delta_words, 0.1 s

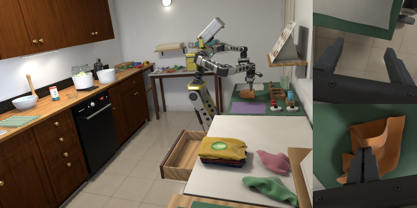R 747 628 1993, 5 99 10, -51 11 -86, 2. L 849 552 2461, -8 98 -19, -92 0 39, 66. Base. Camera 1501, -4 31 95, 99 14 0

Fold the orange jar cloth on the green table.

R left 8 up 11 near 16 tipaway 3 tipright 2 close 2 L right 0
